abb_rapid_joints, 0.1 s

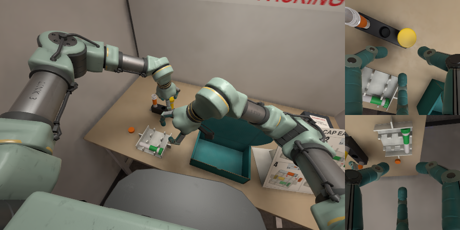R joints 67 16 -66 126 -149 110 111, 383 74 242, 14 48 -87, -71 66 25, 52, tips 0 -34 147, 29 17 147, -30 17 147. L joints 99 25 -118 89 -116 65 5, 612 133 160, 30 -5 -95, 66 -71 25, 58, tips 0 37 147, 31 -18 147, -32 -19 147. Torso joints 435. Base. Camera 103 16 666, 63 12 -77, 19 -98 0
T_ROB_R: MoveAbsJ [66.7,15.7,-65.8,126.3,-149.3,110.0,110.6], vmax, fine, tool0;
T_ROB_R: g_MoveTo 51.7;
T_ROB_R: Set_thumb [0.0,-33.5,146.9];
T_ROB_R: Set_index [29.3,16.8,146.9];
T_ROB_R: Set_middle [-29.7,17.1,146.9];
T_ROB_L: MoveAbsJ [98.6,25.4,-118.3,88.8,-115.5,64.6,4.9], vmax, fine, tool0;
T_ROB_L: g_MoveTo 57.7;
T_ROB_L: Set_thumb [0.0,36.9,146.6];
T_ROB_L: Set_index [31.4,-18.2,146.7];
T_ROB_L: Set_middle [-32.3,-18.7,147.0];
Set_torso [434.7];
Set_base [0.0,0.0,0.0];

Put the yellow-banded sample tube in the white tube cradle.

T_ROB_R: Set_thumb [0.0,-33.6,146.9];
T_ROB_R: Set_index [28.9,16.6,146.8];
T_ROB_R: Set_middle [-29.8,17.1,146.8];
T_ROB_L: MoveAbsJ [99.2,25.6,-118.2,89.4,-115.3,65.0,4.9], vmax, fine, tool0;
T_ROB_L: Set_thumb [0.0,36.7,146.6];
T_ROB_L: Set_index [31.7,-18.5,146.7];
T_ROB_L: Set_middle [-32.7,-18.8,147.1];
Set_base [0.0,0.1,0.0];
